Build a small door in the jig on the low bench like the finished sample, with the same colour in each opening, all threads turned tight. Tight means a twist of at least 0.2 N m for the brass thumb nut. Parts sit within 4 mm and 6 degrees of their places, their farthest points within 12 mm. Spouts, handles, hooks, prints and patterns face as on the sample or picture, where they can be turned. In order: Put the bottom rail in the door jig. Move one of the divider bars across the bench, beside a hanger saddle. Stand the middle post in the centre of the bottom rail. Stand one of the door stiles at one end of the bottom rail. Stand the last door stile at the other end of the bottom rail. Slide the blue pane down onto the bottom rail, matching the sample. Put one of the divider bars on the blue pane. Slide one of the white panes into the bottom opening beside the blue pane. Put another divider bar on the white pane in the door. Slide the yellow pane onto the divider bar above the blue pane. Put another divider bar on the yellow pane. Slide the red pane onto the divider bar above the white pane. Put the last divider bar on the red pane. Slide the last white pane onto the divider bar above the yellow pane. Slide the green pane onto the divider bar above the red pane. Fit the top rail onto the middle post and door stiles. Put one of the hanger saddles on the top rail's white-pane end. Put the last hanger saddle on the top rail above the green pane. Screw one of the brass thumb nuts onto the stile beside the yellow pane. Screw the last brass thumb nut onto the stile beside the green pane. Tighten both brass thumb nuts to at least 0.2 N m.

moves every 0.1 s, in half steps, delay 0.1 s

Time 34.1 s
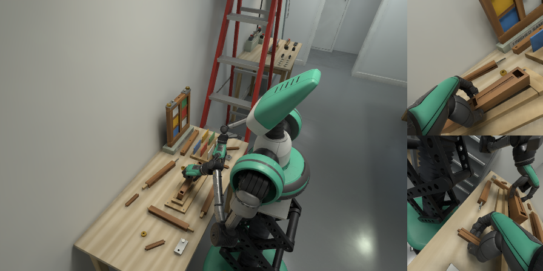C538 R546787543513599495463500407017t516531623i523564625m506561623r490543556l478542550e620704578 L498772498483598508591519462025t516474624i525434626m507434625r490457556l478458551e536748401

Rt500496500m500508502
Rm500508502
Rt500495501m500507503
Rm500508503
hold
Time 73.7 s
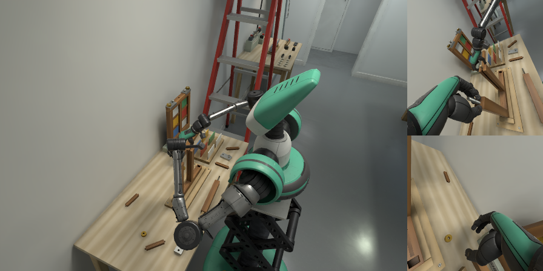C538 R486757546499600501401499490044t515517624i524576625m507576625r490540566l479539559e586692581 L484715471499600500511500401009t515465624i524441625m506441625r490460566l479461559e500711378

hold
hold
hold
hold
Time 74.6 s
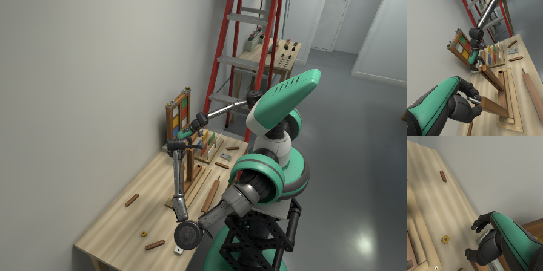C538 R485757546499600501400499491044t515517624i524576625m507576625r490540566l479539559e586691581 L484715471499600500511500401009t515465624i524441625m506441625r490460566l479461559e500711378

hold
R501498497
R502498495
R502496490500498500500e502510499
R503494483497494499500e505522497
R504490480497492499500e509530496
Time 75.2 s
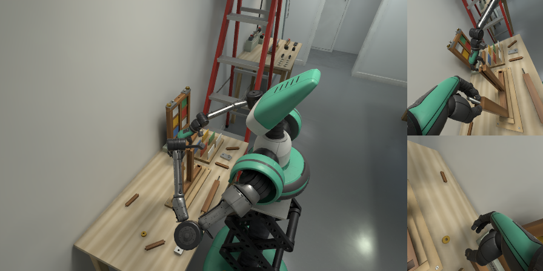C538 R486757545499600501401499490044t515517624i524576625m507576625r490540566l479539559e586692581 L484715471499600500511500401009t515465624i524441625m506441625r490460566l479461559e500711378

R506486480498492501500e511534495
R510486480496490502500e514538493
R513484485496490502500e518542491
R517482494498490501500e524544489
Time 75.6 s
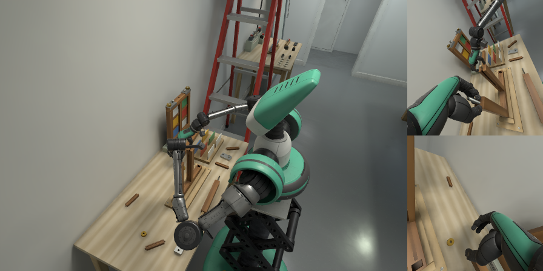C538 R487754540499600498402499482044t515517624i524576625m507576625r490540566l479539559e590702579 L484715471499600500511500401009t515465624i524441625m506441625r490460566l479461559e500711378

R521482503498492501500e527546487
R524484513498492501500e532544487
R527486520500494500500e533540486
R531488528502496499500e533536486
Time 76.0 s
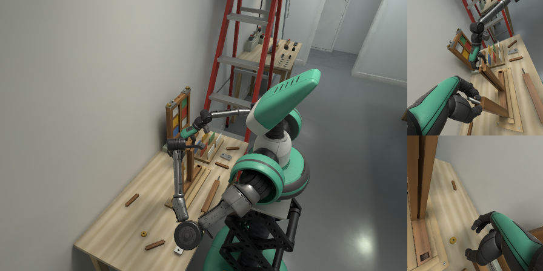C538 R491751541498600497403498477044t515517624i524576625m507576625r490540566l479539559e594709577 L484715471499600500511500401009t515465624i524441625m506441625r490460566l479461559e500711378

R532490531502496499500e534530488
R532492531502498499500e532526487
R527494529504498498500e528520489
R525496524e520516491
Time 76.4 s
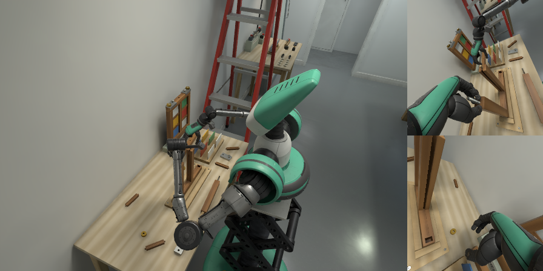C538 R498749547499600498403498474044t515517624i524576625m507576625r490540566l479539559e602716574 L484715471499600500511500401009t515465624i524441625m506441625r490460566l479461559e500711378

R517498518e514512493
R510498511502500499500e509506496
R504498505
hold
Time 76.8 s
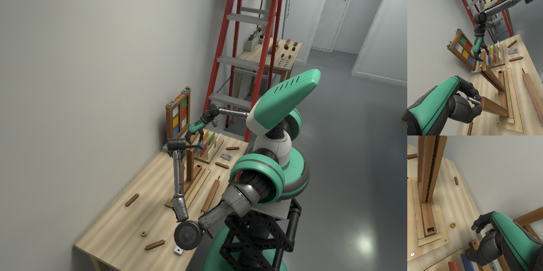C538 R502748552499600500404499473044t515517624i524576625m507576625r490540566l479539559e606718573 L484715471499600500511500401009t515465624i524441625m506441625r490460566l479461559e500711378

hold
hold
R501498497501492502500t500501500i500499500m500499500 L500482500
R501498493500482504500 L500464500
R503498488499474507500 L502452499
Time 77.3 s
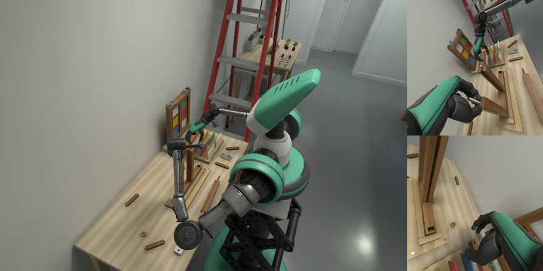C538 R502748551499600501404499471044t515517624i524576625m507576625r490540566l479539559e606718573 L484714471499600500511500401009t515465624i524441625m506441625r490460566l479461559e499711379

R506498484500468509500 L502448499
R507498481502464508500 L500452500
R506498480502462508500 L500462500
R508500474501464511500 L500480500
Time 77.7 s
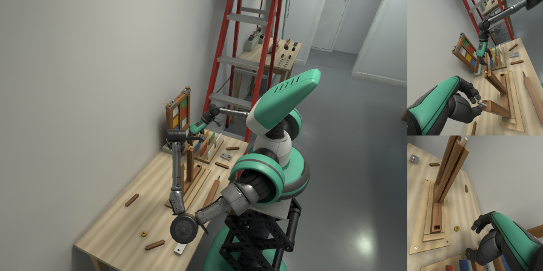C538 R503748548493600500416494447042t515518624i524575625m507575625r490540566l479539559e607718573 L484702471499600500511500401009t515465624i524441625m506441625r490460566l479461559e495706384

R509504472501464511500
R511506468502464513500
R511506466502464513500
R512508465502464513500
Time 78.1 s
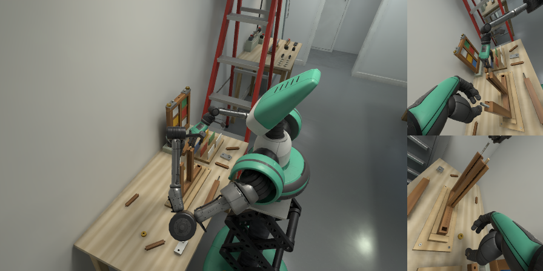C538 R504748542485599499431489428042t515518624i524575625m507575625r490540566l479539559e607719572 L484701471499600500511500401009t515465624i524441625m506441625r490460566l479461559e494706384

R514510465503464512500
R515512462503464512500
R514512460502464513500
R516514459500466513500
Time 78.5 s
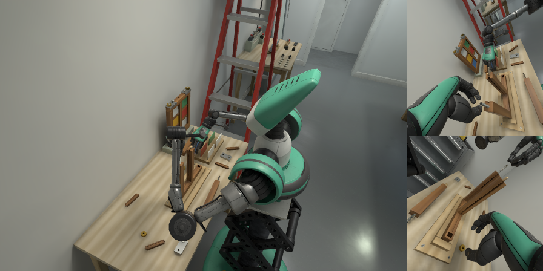C538 R507751533476597495458485411042t515518624i524575625m507575625r490540566l479539559e607722571 L484701471499600500511500401009t515465624i524441625m506441625r490460566l479461559e494706384

R516514459500466513500
R515516457502466514500
R517516457502466514500
R517518457501464515500
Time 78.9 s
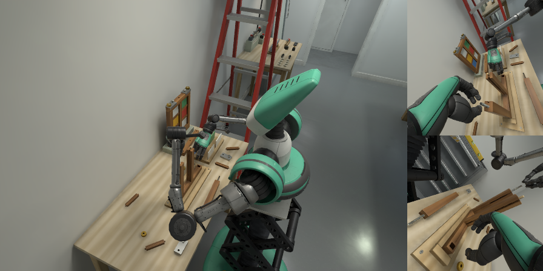C538 R510754525469595490480483403042t515518624i524575625m507575625r490540566l479539559e607724569 L484701471499600500511500401009t515465624i524441625m506441625r490460566l479461559e494706384

R518518458501464515500
R518520458501466515500
R517520457498466514500
R517520457498466514500
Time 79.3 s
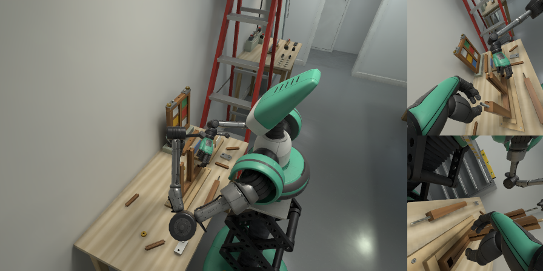C538 R514758515462591481509483402042t515518624i524575625m507575625r490540566l479539559e606727566 L484701471499600500511500401009t515465624i524441625m506441625r490460566l479461559e494706384

R518520458499466516500
R519520460499466516500
R517520461498464514500
R517522461498464514500
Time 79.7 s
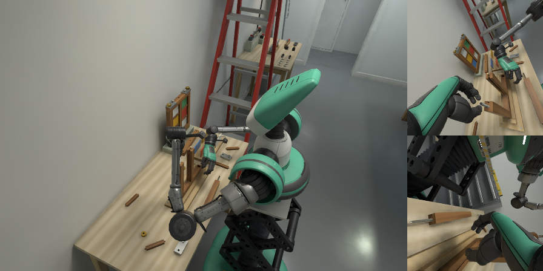C538 R517762506458586470536485408042t515518624i524575625m507575625r490540566l479539559e605730563 L484701471499600500511500401009t515465624i524441625m506441625r490460566l479461559e494706384

R515520462498466514500
R516520464498466514500
R515520466498466514500
R515522466497466512500
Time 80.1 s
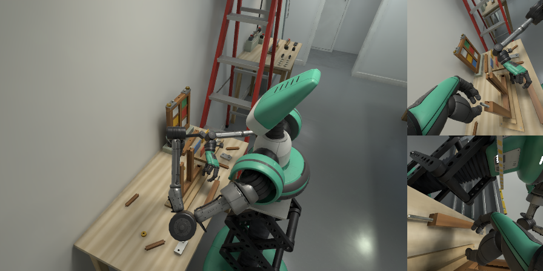C538 R521767497459581457560489421042t515518624i524575625m507575625r490540566l479539559e601733560 L484701471499600500511500401009t515465624i524441625m506441625r490460566l479461559e494706384

R516522468497464512500
R515520471497464512500
R513520472497466512500
R512520474496466511500
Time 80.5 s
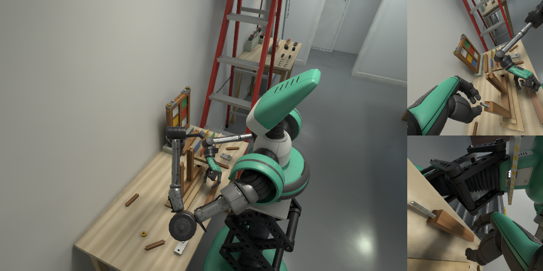C538 R524771490464576445580494440042t515518624i524575625m507575625r490540566l479539559e597736557 L484701471499600500511500401009t515465624i524441625m506441625r490460566l479461559e494706384

R511518477496468511500
R509512482497474508500
R507510488498480505500
R504506494
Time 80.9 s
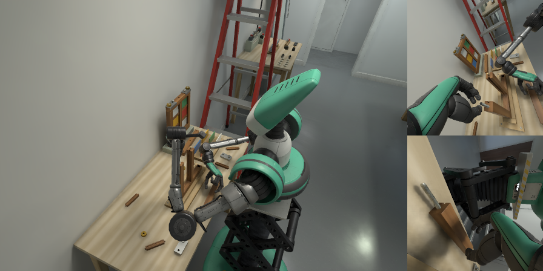C538 R527775484473571435592500462042t515518624i524575625m507575625r490540566l479539559e591737553 L484701471499600500511500401009t515465624i524441625m506441625r490460566l479461559e494706384

R499500498501498502500
hold
hold
hold
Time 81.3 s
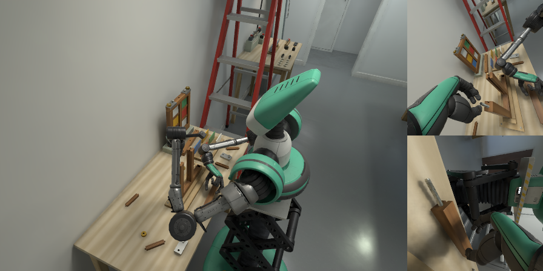C538 R527776483474571435593501464042t515518624i524575625m507575625r490540566l479539559e591737553 L484701471499600500511500401009t515465624i524441625m506441625r490460566l479461559e494706384

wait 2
R502512499
R502526499
R500534500
R501534502
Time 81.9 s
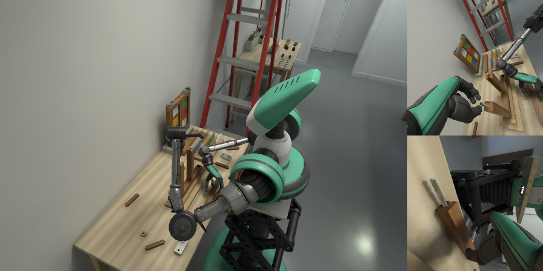C538 R527780483474571435593501464042t515518624i524575625m507575625r490540566l479539559e591738552 L484701471499600500511500401009t515465624i524441625m506441625r490460566l479461559e494706384

R503532501
R503528501
R500516500
R500504500
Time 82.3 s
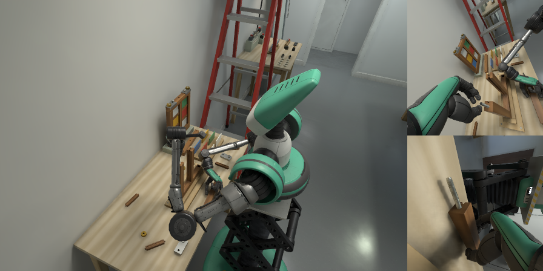C538 R528786484474571435593501464042t515518624i524575625m507575625r490540566l479539559e591739551 L484701471499600500511500401009t515465624i524441625m506441625r490460566l479461559e494706384

hold
Rt500503500i500498500m500497500
Rt500505500i500496500m500495500
Rt500505500m500495500
Rt500505500i500496500m500495500
Rt500504500i500496500m500495500
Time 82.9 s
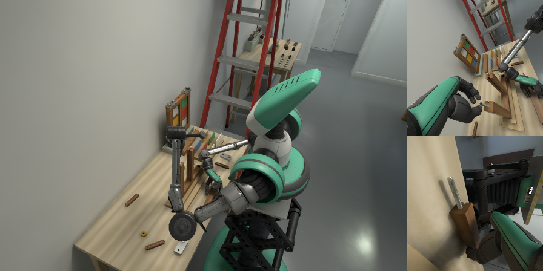C538 R528786484474571435593501464035t515522625i524572625m507571625r490540566l479539559e591739551 L484701471499600500511500401009t515465624i524441625m506441625r490460566l479461559e494706384

Rt500504500i500496500m500495500
Rt500505500i500496500m500494500
Rt500499500i500496500m500499500
Ri500495500
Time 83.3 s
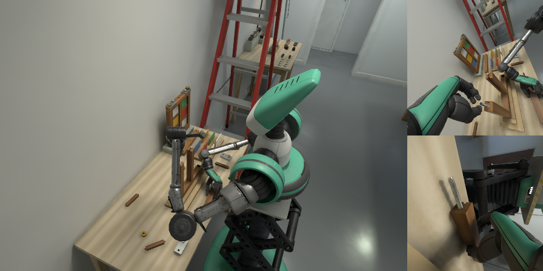C538 R528786484474571435593501464027t515525625i524568625m507567626r490540566l479539559e591739551 L484701471499600500511500401009t515465624i524441625m506441625r490460566l479461559e494706384

Rt500504499i500499500m499497499
Rt501513497i500498499m499493498r500500499l500500499
Rt501519495i499496498m499491497r500500497l501500497
Rt501518496i499495499
Ri499494499r500500497
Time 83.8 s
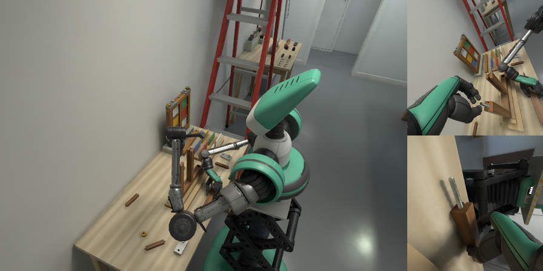C538 R528786484474571435593501464025t515526624i523567625m506566626r490540564l479539558e591739551 L484701471499600500511500401009t515465624i524441625m506441625r490460566l479461559e494706384

Rt501516496m500491496r500500497l501500498
Rl500500498
Rr500500497l500500498
R500496500r500500497l500500498
R500478500
R503454501501502497500r500501498l500501498
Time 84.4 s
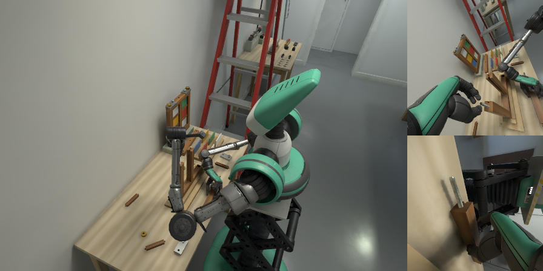C538 R528786484474571435593501464025t515526624i523567625m506566626r491540559l479539554e591739551 L484701471499600500511500401009t515465624i524441625m506441625r490460566l479461559e494706384

R512438507507508488500t500515496l500501498
R523430511512514479500t500516496i499493498r499501498
R525426515514518473500t500518495i499492497m499489496r499501499l500501499
R520428519513518472500t501520494i499491497
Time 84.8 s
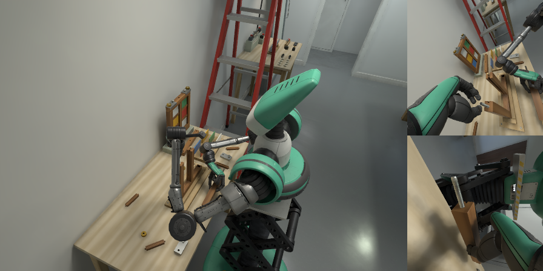C538 R531772486477578442590494457025t515526625i523567625m506566626r490541557l479540552e592737554 L484701471499600500511500401009t515465624i524441625m506441625r490460566l479461559e494706384

R516430524513518472500t501521494m499488496r500502499l500501499
R510432526513520472500
R506436531512520470500
R502438532512520470500
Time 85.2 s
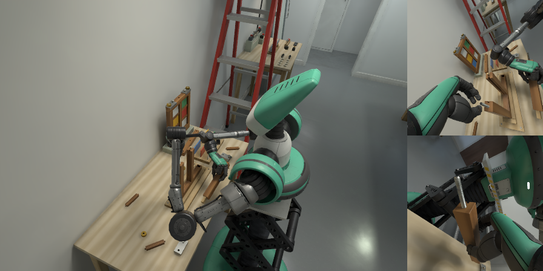C538 R534758491487587453580481443025t515526625i523566625m506566626r490542556l478542551e592733559 L484701471499600500511500401009t515465624i524441625m506441625r490460566l479461559e495706384

R498440532512520470500
R496444533510520471500
R491448537511520473500
R488450536511522473500
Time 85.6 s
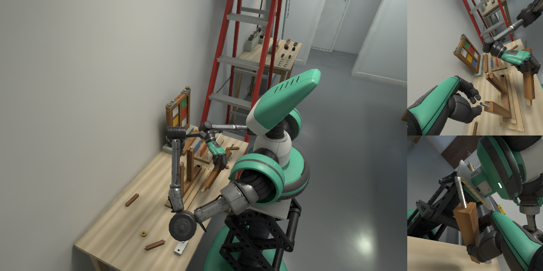C538 R534745499501592462564470429025t515526625i523566625m506566626r490543556l478542551e589728563 L484701471499600500511500401009t515465624i524441625m506441625r490460566l479461559e495706384

R486454535511522473500e482466524
R484458536511520473500e481454531
R481462535511522473500e482460524
R479464534511522473500e483472515
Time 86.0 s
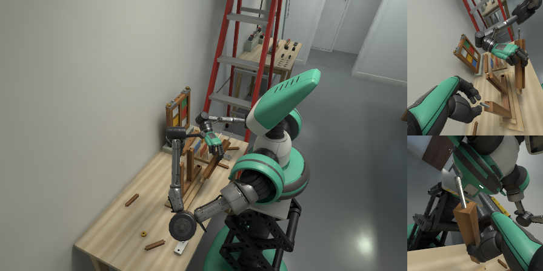C538 R531735508516594469542465416025t515526625i523566625m506566626r490543556l478542551e584719569 L484701471499600500511500401009t515465624i524441625m506441625r490460566l479461559e494706384

R479470534511522473500
R476474533511522473500t500521494
R475476532511522473500
R473480528511522473500 L502498504
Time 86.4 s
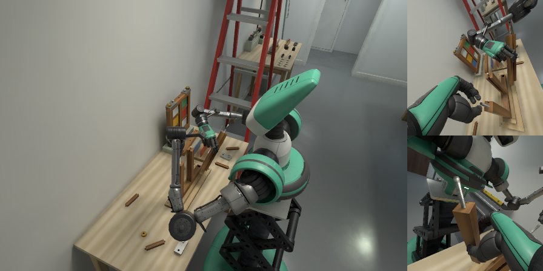C538 R527729515529592473522466409025t515526625i523566625m506566626r490543556l478542551e581716570 L484701471499600500511500401009t515465624i524441625m506441625r490460566l479461559e494706384

R473486526512524474500 L509492520500498500500
R470490525512524474500 L519486540501494497500
R470494525512522474500 L529480561502490495500
R470498521512522474500 L535474579502488495500
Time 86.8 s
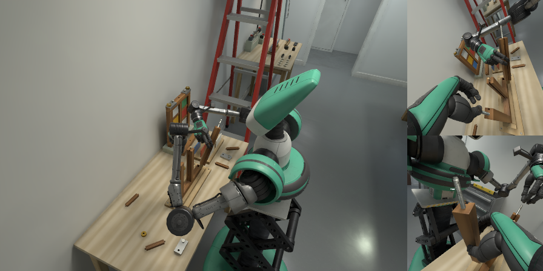C538 R521726521543587474499472404025t514526625i523566625m506566626r490543556l478542551e577713570 L487699477500600500514500401009t515465624i524441625m506441625r490460566l479461559e492705389

R469502519512524474500 L539470588503486496500
R469506515513524476500 L542468589501486497500
R468510513513524476500 L541466587501486497500
R468514511513522476500 L541464587502486499500
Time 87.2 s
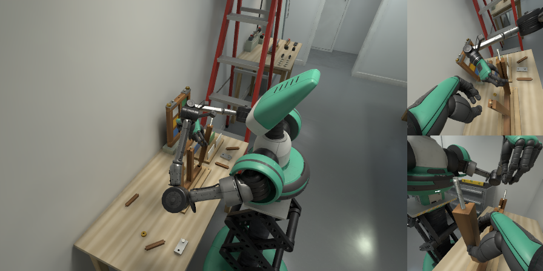C538 R515727525554579473477483404025t514526625i523566625m506566626r490543556l478542551e572710569 L495692496503600501524500403009t515465624i524441625m506441625r490460566l479461559e487701407

R469516506513522476500 L541466587503486501500
R473520504512520479500 L541470587501486502500
R482526504507514488500 L542486584500482504500e509450575
R492528502504506494500 L539502579499480507500e508438554
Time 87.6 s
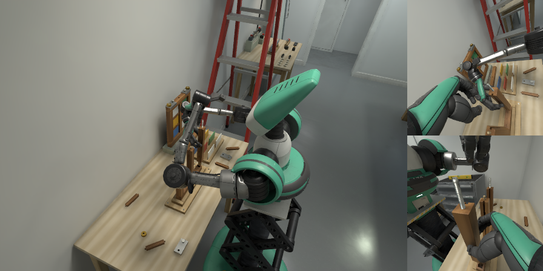C538 R509731526563572470461496408025t514526624i523566625m506566626r490543556l478542551e568709567 L504686515503600501535500406009t515465624i524441625m506441625r490460566l479461559e487691428

R498518501 L527520552498484505500e504448522
L512530525499490503500e500470500
L503522505501496502500e497490493
Rm500488495 L499508498e497498495
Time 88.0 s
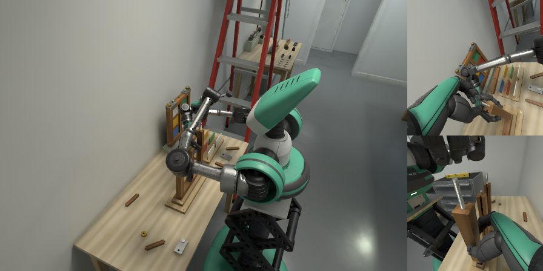C538 R508734526564571470459498409025t514526624i523566625m506566626r490543556l478542551e567710566 L508690525499600500544500410009t515465624i524441625m506441625r490460566l479461559e488681435

hold
hold
hold
hold
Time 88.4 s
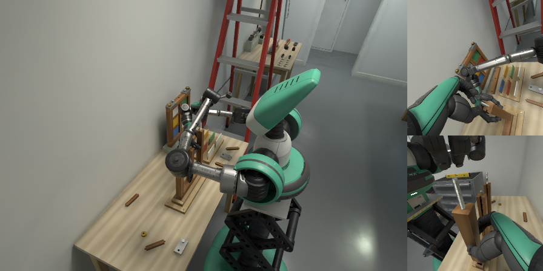C538 R508734527564571470459498409025t514526624i523566625m506566626r490543556l478542551e567710566 L508691525499600500544501410009t515465624i524441625m506441625r490460566l479461559e488681434

hold
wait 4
R499498498
hold
hold
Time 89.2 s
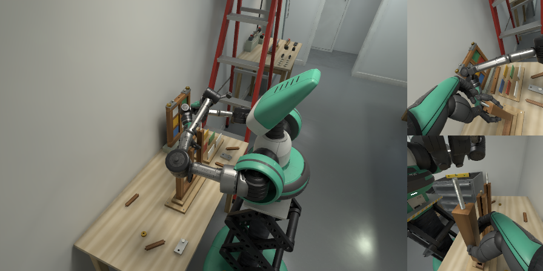C538 R508734526564571470459498409025t514526624i523566625m506566626r490543556l478542551e567710566 L508691525499600500544501410009t515465624i524441625m506441625r490460566l479461559e488681434

hold
R502500499504502503500
R502500499506504504500
R502500499505504502500
R500500500503502501500
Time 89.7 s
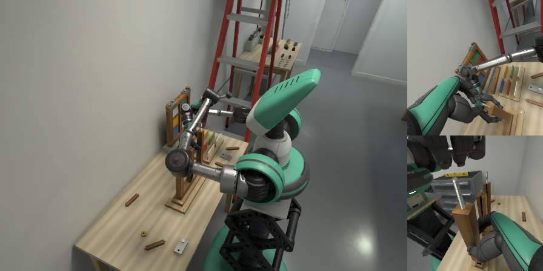C538 R508735526562573471458499409025t514526624i523566625m506566626r490543556l478542551e568710567 L508691525499600500544501410009t515465624i524441625m506441625r490460566l479461559e488681434

hold
hold
hold
hold
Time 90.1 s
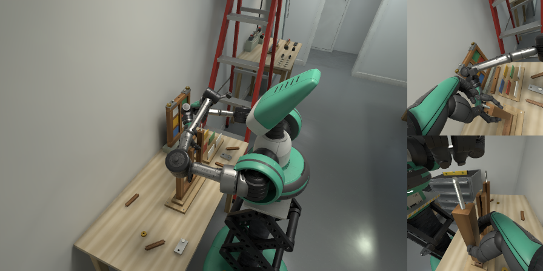C538 R508735526562573471457500410025t514526624i523566625m506566626r490543556l478542551e569710567 L508691525499600500544501410009t515465624i524441625m506441625r490460566l479461559e488681434

hold
R502504499 L502508499
R502510499501502502500t502521494m500487494 L502516499
R500510500 L500520500
R500508500 L500516500
L502508499
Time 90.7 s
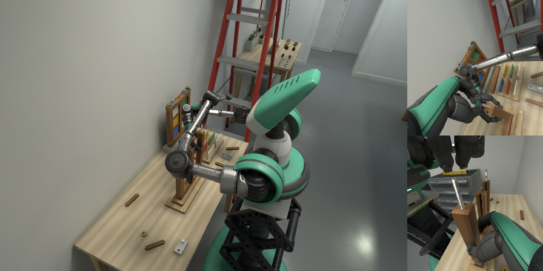C538 R508736526561574471457500410025t514526625i523566625m506566626r490543556l478542551e569710567 L508694525499600500544500410009t515465624i524441625m506441625r490460566l479461559e487682434

L502502499
hold
R500502500
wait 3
L502516499
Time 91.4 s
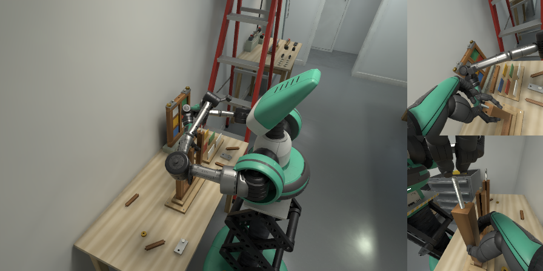C538 R508737526561574471457500410025t515526625i523566625m507565625r490543556l478542551e569710567 L508695525499600500544501410009t515465624i524441625m506441625r490460566l479461559e487683433

L501536497
L499546498
L499546498
L500538500
